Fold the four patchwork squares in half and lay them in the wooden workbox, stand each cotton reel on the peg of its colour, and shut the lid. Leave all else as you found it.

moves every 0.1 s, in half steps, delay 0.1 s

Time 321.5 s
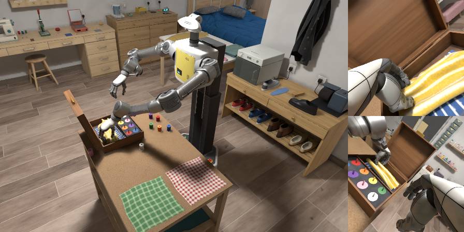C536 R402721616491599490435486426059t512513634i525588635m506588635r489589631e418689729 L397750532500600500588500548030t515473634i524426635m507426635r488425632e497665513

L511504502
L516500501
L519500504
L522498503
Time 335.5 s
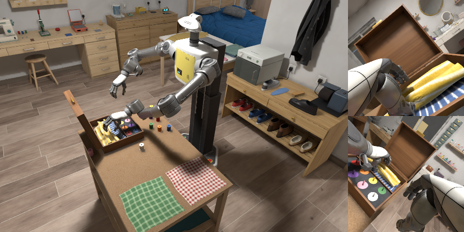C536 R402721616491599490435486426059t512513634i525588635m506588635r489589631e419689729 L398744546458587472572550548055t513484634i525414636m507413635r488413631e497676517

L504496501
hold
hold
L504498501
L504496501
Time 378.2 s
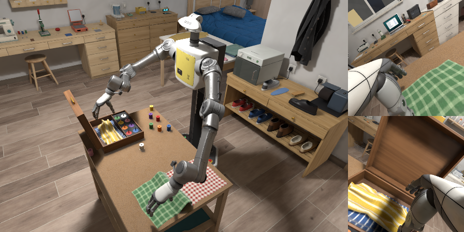C536 R388728563504599490417498445104t509490633i525613634m507612635r488613631e412699670 L487743409493599507584502555103t509508633i525390636m507389636r489389632e550663490

hold
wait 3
L500496507 B500501500
L499496509 B500502500
L499496509 B500503500
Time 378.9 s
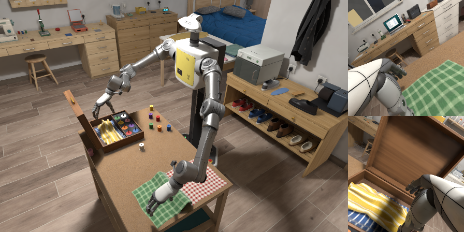C536 R388728563504599490417498445104t509490633i525613634m507612635r488613631e412699670 L487743409493599507584502555103t509508633i525390636m507389636r489389632e551663490

L499496509 B500503500
L498496511 B499503500
L497496512 B499504500
L497496512 B500505500
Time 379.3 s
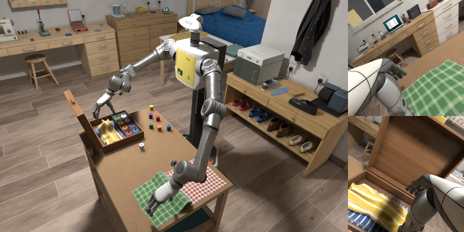C536 R388728562504599490417498445104t509490633i525613634m507612635r489613631e413699669 L487743409493599507584502555103t509508633i525390636m507389636r489389632e552661489

L498496511 B500505500
L495498511 B499505500
L494496513 B499506500
L494494515 B500506500
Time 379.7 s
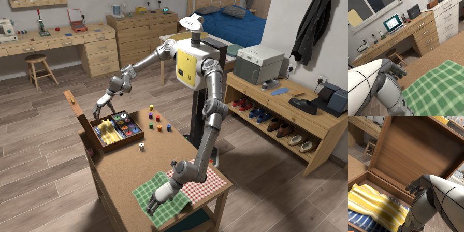C536 R389728561504599490417498445104t509490633i525613634m507612635r489613631e414699667 L487743409493599507584502555103t509508633i525390636m507389636r489389632e554660487

L494496515 B500506500
L493498514 B499507500
L490496515 B499508499
L491496516 B499508499
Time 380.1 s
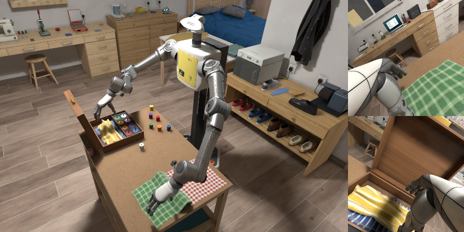C536 R391728559504599490417498445104t509490633i525613634m507612635r489613631e416699665 L487743409493599507584502555103t509508633i525390636m507389636r489389632e556658484

L491496516 B499509500
L490496518 B499509500
L489496519 B499509500
L488498521 B499510500
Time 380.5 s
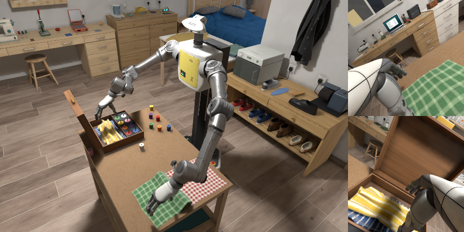C536 R394728556504599490417498445104t509490633i525613634m507612635r489613631e418699663 L487743409493599507584502555103t509508633i525390636m507389636r489389632e559655481

L486496520 B499511500
L489498519 B499511500
L489498519 B499511500
L486496520 B499511500
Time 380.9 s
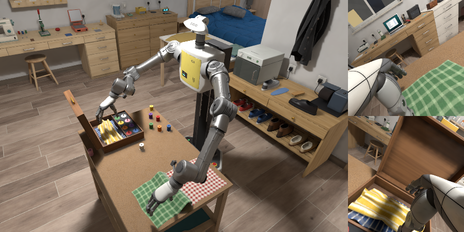C536 R396728553504599490417498445104t509490633i525613634m507612635r489613631e421699659 L487743409493599507584502555103t509508633i525390636m507389636r489389632e562653478

L485494521 B499512499
L484496523 B499512500
L486498524 B499513500
L485498521 B499513500
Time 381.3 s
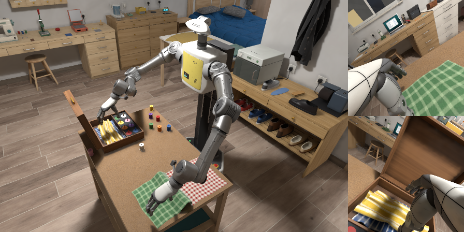C536 R399728549504599490416498445104t509490633i525613634m507612635r489613631e424699656 L486743410493599507584502555103t509508633i525390636m507389636r489389632e565651474

L484496523 B498513499
L483496525 B498514500
L484496528 B499514500
L483496525 B499514500
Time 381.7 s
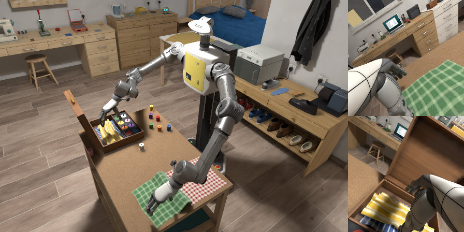C536 R402728546504599490416498445104t509490633i525613634m507612635r488613631e428699651 L486743410493599507584502555103t509508633i525390636m507389636r489389632e567649470

L481498524 B498515499
L482498526 B498515499
L485496526 B499515500
L482496526 B499515500
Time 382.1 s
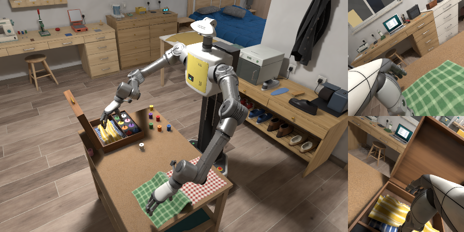C536 R407728541504599490416498445104t509490633i525613634m507612635r488613631e432699647 L486743410493599507584502555103t509508633i525390636m507389636r489389632e570647465

L479496527 B498516500
L481498528 B498517500
L481496528 B498517500
L481498528 B499517499
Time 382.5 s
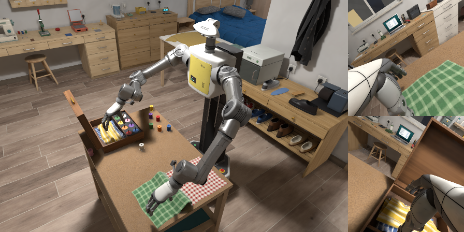C536 R411728535504599490416498445104t509490633i525613634m507612635r488613631e436699642 L487743410493599507584502555103t509508633i525390636m507389636r489389632e572645461

L478498529 B499516500
L477496530 B498517500
L480496530 B498517500
L483496529500498500500 B498517499
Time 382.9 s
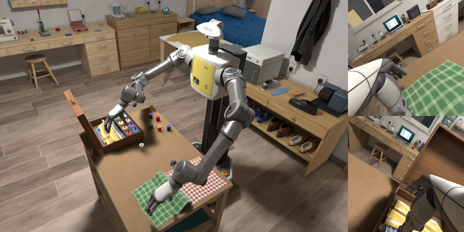C536 R415728530504599490416498445104t509490633i525613634m507612635r489613631e441699636 L486743409493599507584502555103t509508633i525390636m507389636r489389632e574643456

L481496528 B498517500
L477498530 B498518500
L478496529 B499518500
L478496529 B499518499
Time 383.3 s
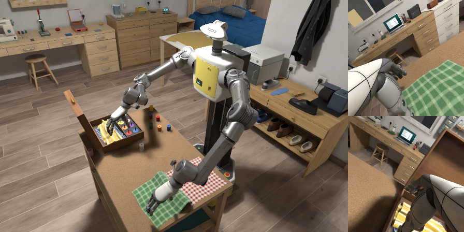C536 R420728525504599490416498445104t509490633i525613634m507612635r489613631e445699631 L487743410493599507583502555103t509508633i525390636m507389636r489389632e575641451

L480498530 B498518499
L478498533 B498518500
L479496532 B498518500
L480496530 B498518500
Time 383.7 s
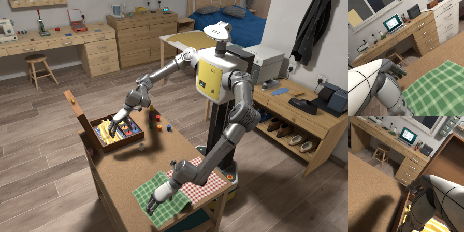C536 R425728519504599490416498445104t509490633i525613634m507612635r488613631e450699625 L486743410493599507583502555103t509508633i525390636m507389636r489389632e576639446

L477498530 B498519499
L476498532 B498519499
L477496530 B498519500
L480498530 B498518500
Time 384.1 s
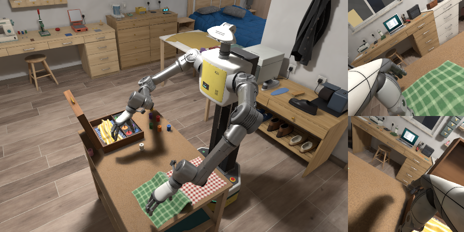C536 R429728514504599490416498446104t509490633i525613634m507612635r489613631e455699619 L486743410493599507584502555103t509508633i525390636m507389636r489389632e576638441

L479496532 B498518500
L477496530 B498518499
L479496532 B499519500
L479498532 B499519500
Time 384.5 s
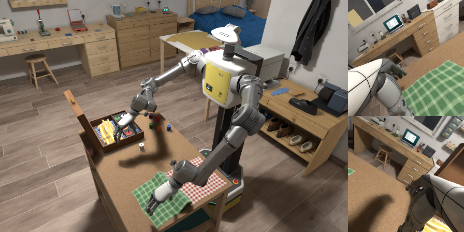C536 R434728508504599490416498446104t509490633i525613634m507612635r489613631e460699613 L486743410493599507583502555103t509508633i525390636m507389636r489389632e577636437

L478498529 B498518500
L477498530 B498518499
L479496532 B498518499
L479496532 B498518500
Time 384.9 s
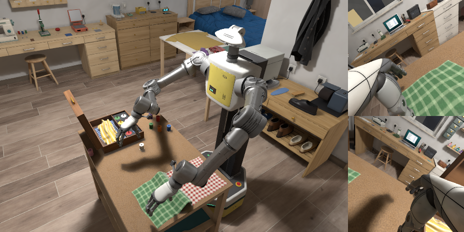C536 R439728501504599490416498446104t509490633i525613634m507612635r489613631e465699607 L486743409493599507584502555103t509508633i525390636m507389636r489389632e577635432

L478498529 B498518500
L479496527 B498518500
L480498530 B498518499
L480498530 B498517500
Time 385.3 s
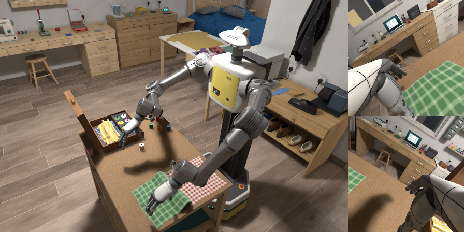C536 R443728496504599490416498446104t509490633i525613634m507612635r488613631e470699601 L486743410493599507584502555103t509508633i525390636m507389636r489389632e577634429

L480498530e463498519 B499517500
L480498530e466498518 B499517500
L479496527e470500516 B498517499
L482498527e470502516 B498517499
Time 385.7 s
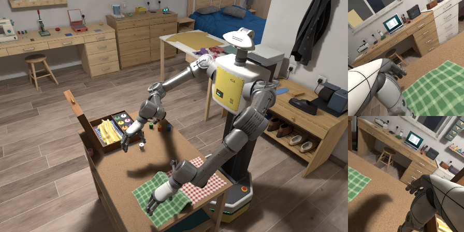C536 R448728490504599490416498446104t509490633i525613634m507612635r489613631e474700596 L486743410493599507584502555103t509508633i525390636m507389636r489389632e576633426

L482496527e473502516 B498517500
L481498528e473504516 B499516500
L481498526e473504516 B499516500
L481498526e472504517 B499516500
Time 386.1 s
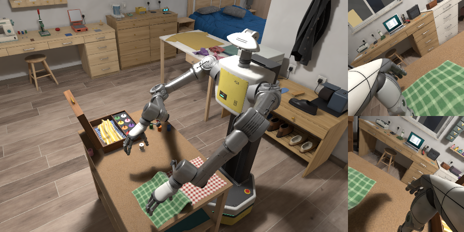C536 R452728485504599490416498446104t509490633i525613634m507612635r489613631e479700591 L486743410493599507584502555103t509508633i525390636m507389636r489389632e575632423

L482498524e474504517 B498515500
L483498525e474504517 B498515499
L485496526e473500518 B498515499
L483496525e473502518 B499515500
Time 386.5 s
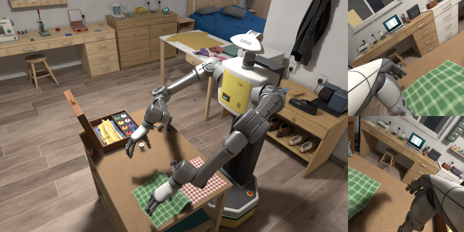C536 R456728480504599490416498446104t509490633i525613634m507612635r489613631e483700586 L486743409493599508584502555103t509508633i525390636m507389636r489389632e575632421

L483498522 B499514500
L483498522 B499514500
L485498523 B498514500
L487498523 B498513500
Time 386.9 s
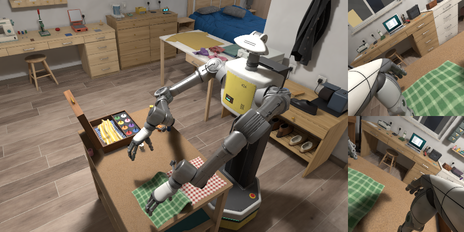C536 R460728475504599490416498446104t509490633i525613634m507612635r489613631e487699581 L486743410493599507584502554103t509508633i525390636m507389636r489389632e574631420

L488498521 B499513499
L486498522 B499513499
L485498519 B499512500
L488498518 B499511500
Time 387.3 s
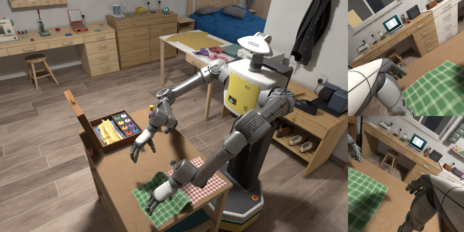C536 R464728472504599490416498446104t509490633i525613634m507612635r489613631e490699577 L486743410493599507584502554103t509508633i525390636m507389636r489389632e574631418

L490496519 B499511500
L488496518 B499511500
L489498517 B499511500
L489498517 B499511500
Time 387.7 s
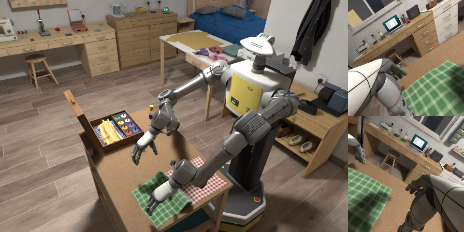C536 R466728468504599490416498446104t509490633i525613634m507612635r488613631e493699573 L486743410493599507584502554103t509508633i525390636m507389636r489389632e575631417

L489498517 B499510500
L490498515 B499509500
L492498516 B499509500
L492498516 B499509499
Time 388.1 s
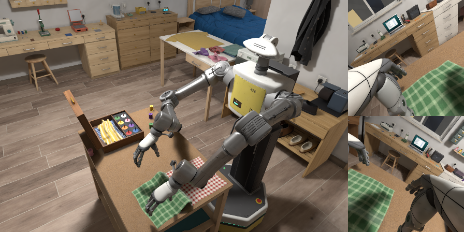C536 R469728464504599490416498446104t509490633i525613634m507612635r489613631e496699570 L486743409493599507584502554103t509508633i525390636m507389636r489389632e575631416

L493498514 B499508499
L492498512 B499507500
L492498512e483504518 B499507500
L495498511 B500507500
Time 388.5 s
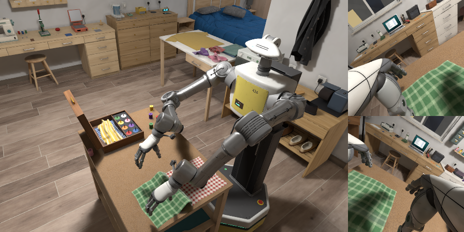C536 R472728461504599490416498446104t509490633i525613634m507612635r489613631e498699567 L486743410493599507584502554103t509508633i525390636m507389636r489389632e575631416

L495498511 B500506500
L494498508 B499505500
L494498508 B499505500
L496496509 B499505500
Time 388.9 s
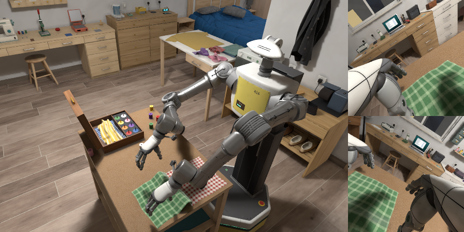C536 R473728459504599490416498446104t509490633i525613634m507612635r489613631e500700565 L486743410493599507584502554103t509508633i525390636m507389636r489389632e574630416

L497496508 B500504500
L498498506 B500504500
L499498504 B500503500
L499500504 B500503500
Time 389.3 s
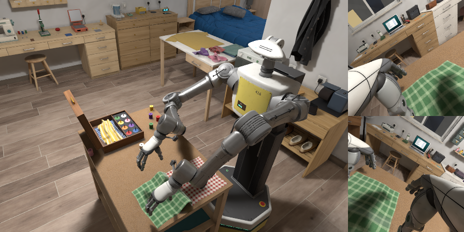C536 R474728458504599490416498446104t509490633i525613634m507612635r488613631e501700564 L486743410493599507584502554103t509508633i525390636m507389636r489389632e574630416

hold
L501498506 B500502500
L501498503
hold
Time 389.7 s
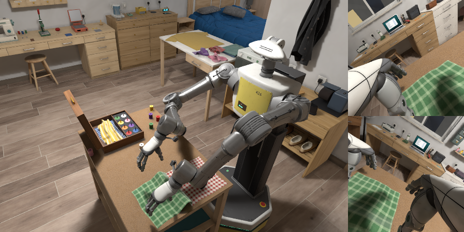C536 R475728457504599490416498446104t509490633i525613634m507612635r489613631e501700563 L486743409493599507584502554103t509508633i525390636m507389636r489389632e574630416

L502498501
hold
hold
hold
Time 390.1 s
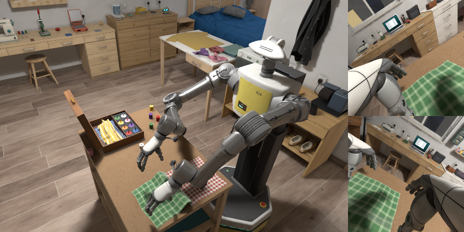C536 R475728457504599490416498446104t509490633i525613634m507612635r489613631e501700563 L486743410493599507584502554103t509508633i525390636m507389636r489389632e574630416

R504498498t501505501i500493501m500497500r500497500 L508496503t501496500i500503500m500503500r500502500
R506500494500498500500t501509501i500490501m500493500r500493500 L514494507t501493500i500506500m500506500r500505500
R508504491t502511500i500488500m500490500r500491500 L519494510500498500500t502490500i500509500m500509500r500508500e510502488
R509506489500498500500t502511500i500490500m500489500r500490500 L526492512500496500500t502490500i500509500m500510500r500510500e514502483
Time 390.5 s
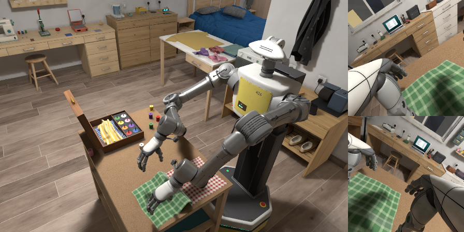C536 R475729456504599490416498446093t510497634i525604635m507608635r489608631e501700562 L487742411493599507584502554092t510503634i525395636m507394635r489393632e575630415

R510508485499496502500t501505500i500495500m500489500r500490500 L533492515500496500500t501495500i500504500m500510500r500510500e519500479
R512510482499496502500t501503500i500496500m500495500r500495500 L536490519499496502500t501496500i500504500m500505500r500504500e525502473
R512516482499496502500i500499500m500501500r500496500 L539492521i500504500m500503500r500504500e526506472
R512518482500496500500t500510500i500494500m500499500 L539494521502496501500e525508473
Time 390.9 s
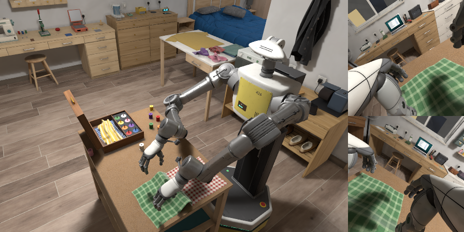C536 R477731453504599490417498444075t511505634i525596635m506597635r489598631e502701560 L494741414492599506582503557076t511495634i525402636m506404636r489403632e580629410

R511524483500496500500t500501500i500499500r500499500 L537496520502496501500t500493501i500501500m500502500e525514473
R510530485499496502500t500505500i500497500r500499500 L534498518500496500500t500499500i500501500m500501500e525518473
R508536491499496502500t500497500i500502500 L526498512e518518481
R506538494m500499500 L514504507e513522484
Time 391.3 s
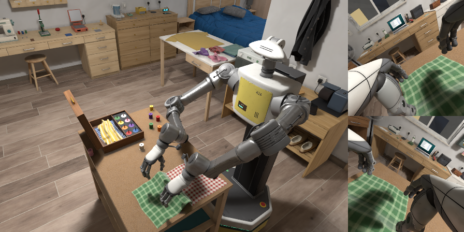C536 R479737449504599490419497441069t512509634i525593635m506596635r489596631e504703558 L501740417491599506581503559070t512491634i525405636m506405636r489405632e586630404

R504538498 L507520504e506538487
R502534501 L502532501e503550488
R499528502 L502530501e506548487
R499520502 L500522500e503540492
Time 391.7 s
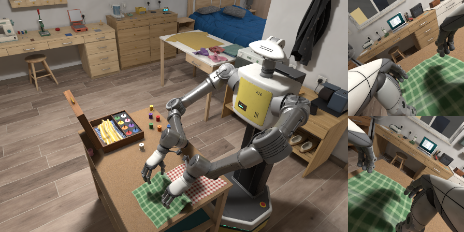C536 R479745449504599490420497441071t511507634i525595635m506595635r489596631e506706557 L502745418492599507581503559071t511493634i525405636m506405636r489405632e589637400

R497518498 L497518498e499530497
R493518496 L491518496
R490520493 L489520495
R490520493 L490522493
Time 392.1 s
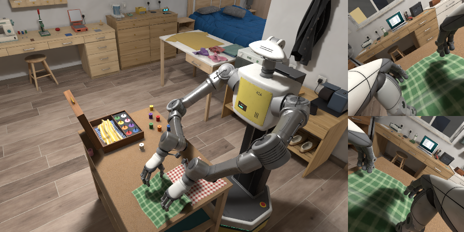C536 R478749448504599490420497441072t511507634i525595635m506595635r489596631e508708557 L500749417492599507581503559071t511493634i525405636m506405636r489405632e589643399

R490522493 L492522494
R492522494 L492520494
R493520496 L493520496
R495518497 L495520497
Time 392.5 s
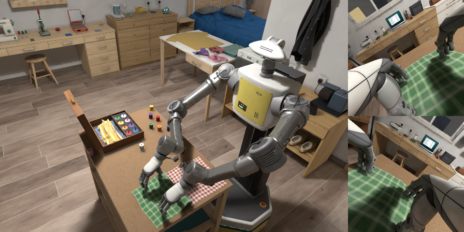C536 R476754446504599490420497441072t511507634i525595635m506595635r489596631e509709555 L498754415492599507581503559071t511493634i525405636m506405636r489405632e587648400

R497516498 L495516497
R498512499 L497512498
R499506502
hold
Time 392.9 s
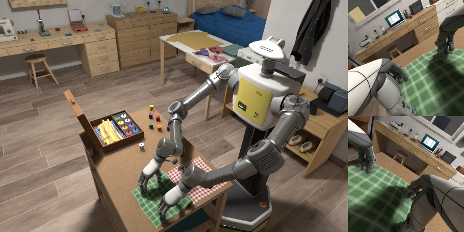C536 R475758445504599490420497441072t511507634i525595635m506595635r489596631e510710554 L497758415492599507581503559072t511493634i525405636m506405636r489405632e587652401

hold
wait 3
L501500498
L502500497
hold
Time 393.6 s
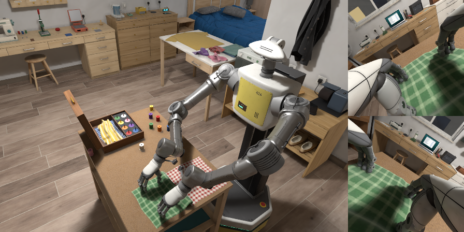C536 R474758445504599490420497441072t511507634i525595635m506595635r489596631e510710554 L497758414492599507581503559072t511493634i525405636m506405636r489405632e587652401

hold
hold
R502498501501500498500 L502498501501500498500
R500498500503500495500 L501500503503500495500
R500498500506500492500 L501500503507500493500
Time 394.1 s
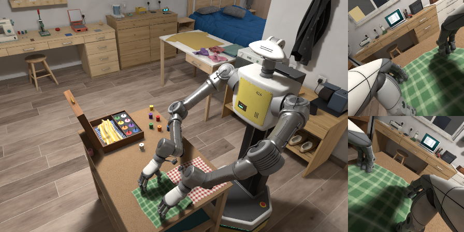C536 R475758445505599491419498441072t511507634i525595635m506595635r489596631e510710554 L497758414492599507581502559072t511493634i525405636m506405636r489405632e587652401

R500500500506500492500 L501502503507500493500
R500500500504500493500 L501504503506500492500
R500500500503500495500
R502502501
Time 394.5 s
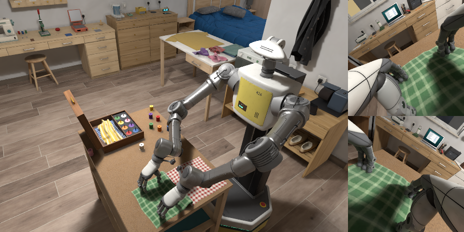C536 R474758445510599494420504441072t511507634i525595635m506595635r489596631e509708551 L497758414497599511580496559072t511493634i525405636m506405635r489405632e585650402

R502504501
hold
Rm500500501 L503504502
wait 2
Rt500498500i500503500m500503501r500502500 Lt500502500i500497500m501498501r500497500
R502504501t499494500i500506500m500507501r500506500 L502506501t499506500i500494500m501493501r500494500
R498504499t499491500i500509500m500512501r500509500 L500504500t499509500i500491500m501488501r500491500
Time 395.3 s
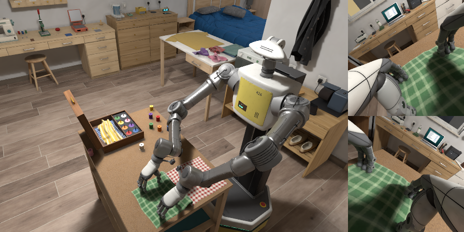C536 R474758445510599494420505441072t511507634i525595635m506595635r489596631e509708551 L497758414497599511580496559072t511493634i525405636m506405635r489405632e584649403

R495504497t498489500i500510500m500518500r500510500 L497504498t498511500i500490500m501483501r500490500
R492506494t498489499m500524499r500510500 L492506494t498511500i500491500m501478500r500490499
R490506493m500524498r500507500 L490506493m500476499r500492499
R490506493i500504500m500522498r500504500 L490506493i500497500m500476498
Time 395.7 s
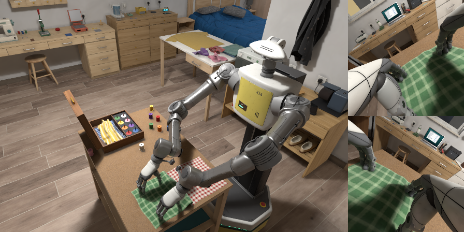C536 R474758445510599494420505441095t509494634i525607635m506603635r489608631e509707550 L496758414497599511580495559094t509506634i525392636m507399636r489392632e584650403

R489506495m500516498 L489506491m500479497
R489504495 L491506492
R489504495m500507499 L491504492i500498499
R490504493m500504499 L491504492m499496499
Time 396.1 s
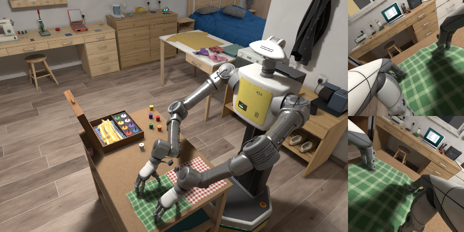C536 R471758443510599494420505441104t509491633i525611635m507620634r489612631e509707548 L494758413498599511580495559104t509509633i525391636m507380634r489388631e583650404

R490502493m499501500 L493504493m499500500
R490502493m499501500 L492504494m499502501
R489504495m499499500 L492504494m499503501
R489504495m499500500 L492506494m499502501
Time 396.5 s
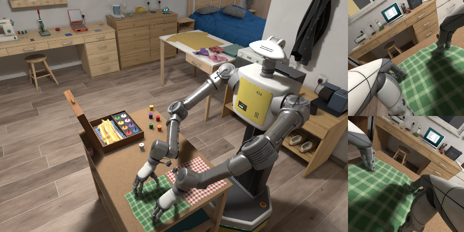C536 R469758442510599494420505441104t509491633i525611635m507618635r489612631e509705546 L492758411497599511581496559104t509509633i525393637m507382634r489388631e582651405

R491504496m499500500 L494506494m500501500
R492504497 L496506495
Rm499503500 L498506496m500498500
R497504501
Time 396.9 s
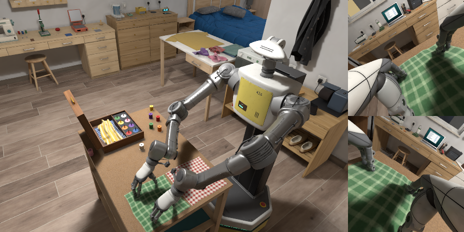C536 R468758441510599494420505441104t509491633i525611635m507611635r489612631e509705544 L490758410497599511581496559102t509509633i525393637m506388635r489388631e581651406

L500506500
hold
Rm499506500
hold
R499506502500500500500 Lm500494500
R499508502499500502500m498507500 L504508501499500502500
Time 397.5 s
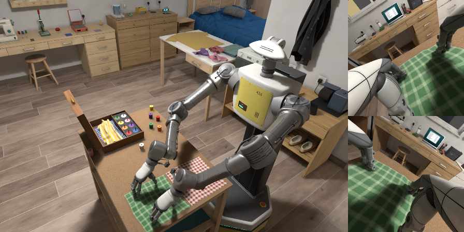C536 R467758441510599494420505441104t509491633i525611635m507610635r489612631e509704544 L490758410497599511580496559101t509509633i525393637m506390635r489388631e581651406

R501508503498502503500 L503510502498498503500
R501510503497502505500 L504510501497498505500m500494500
R502508504497502505500 L504508501497500505500m500494500
R502506504498502503500 L504506501498500503500
